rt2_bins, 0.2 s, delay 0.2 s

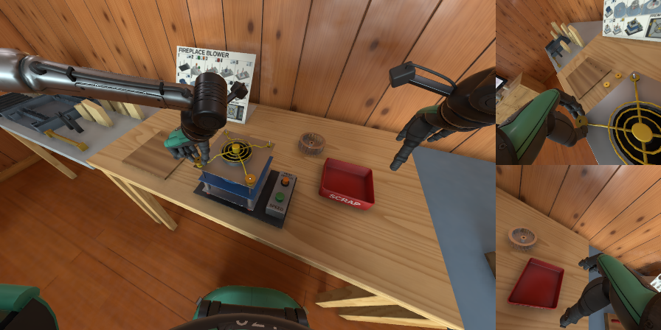R 441 -323 220, 0 0 -100, 82 -57 0, 96, tips 15 -12 123, 21 106 124, 4 106 125, -13 107 122, -28 104 102. L 434 161 169, 1 -1 -100, -48 -88 0, 18, tips 16 -29 124, 24 -61 125, 7 -63 125, -11 -43 56, -22 -42 51. Base. Head 4 41. Camera 140 6 487, 66 5 -75, 7 -100 -1

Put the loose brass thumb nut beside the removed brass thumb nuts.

0 128 128 128 128 128 128 0 128 128 128 128 128 128 128 128 128 128 128 128 128 128 128 128 128 130 128 128 151 247 128 128 128 128 128 128 128 128 128 128 128 128 128 128 128 128 128 128 128 128
